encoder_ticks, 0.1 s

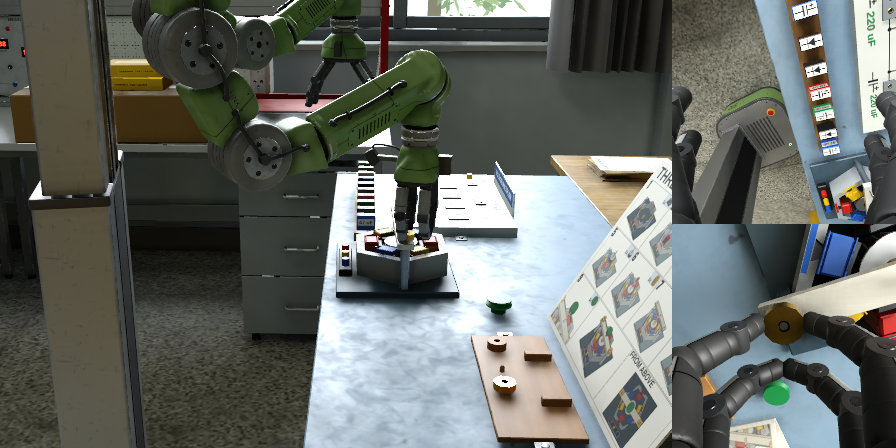R joints -20 -6 22 96 122 145 80, 418 -73 118, 0 0 -100, 46 89 0, 23, tips 18 -20 147, 18 20 147, -18 5 142, -18 -7 142. L joints 38 -20 78 58 114 155 -133, 390 442 241, 0 0 -100, 88 -48 0, 126, tips 18 74 147, 18 -74 147, -18 -74 147, -18 74 147. Torso joints 806. Base. Camera 66 -1301 574, 16 93 -33, 98 -17 0
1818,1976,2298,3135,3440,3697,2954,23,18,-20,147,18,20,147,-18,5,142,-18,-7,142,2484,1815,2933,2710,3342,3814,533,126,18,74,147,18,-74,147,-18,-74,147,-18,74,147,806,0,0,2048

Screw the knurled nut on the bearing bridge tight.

1822,1984,2254,3180,3422,3713,3260,9,18,-2,140,18,-5,137,-18,-5,137,-18,4,137,2484,1816,2933,2710,3342,3814,533,126,18,74,147,18,-74,147,-18,-74,147,-18,74,147,806,0,0,2048
